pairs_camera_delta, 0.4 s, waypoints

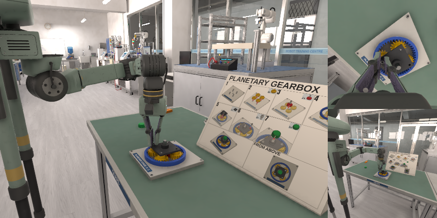R -34 103 703, 0 96 27, 99 3 -11, 8. Base. Camera 354, 0 -96 -27

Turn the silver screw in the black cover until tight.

position x=+5 y=+1 z=-3 rotation rx=+0.1 ry=+52.5 rz=+14.6 grip=-8 | base forward=+0 left=+0 turn_left=+0.0
